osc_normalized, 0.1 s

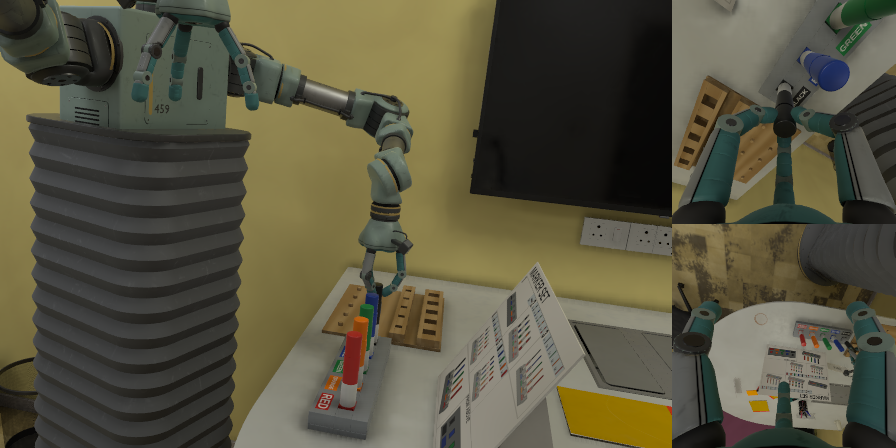R 377 -242 517, 0 0 -100, 0 100 0, 142, tips 0 -82 147, 71 41 147, -71 41 147. L 453 226 151, 0 0 -100, -7 -100 0, 18, tips 0 18 145, 13 -9 146, -15 -8 145. Base. Camera 957 -818 534, -50 84 -21, 85 52 9

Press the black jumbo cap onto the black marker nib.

[-0.004, -0.003, 0.001, 0.000, 0.000, 0.000, -1.00, 0.000, 0.000, 0.000, 0.000, 0.000, 0.000, 0.000, 0.000, 0.000, -0.004, -0.001, -0.024, 0.000, 0.000, 0.000, 0.96, 0.000, 0.000, 0.000, 0.000, 0.000, 0.000, 0.000, 0.000, 0.000, 0.000, 0.000, 0.000]
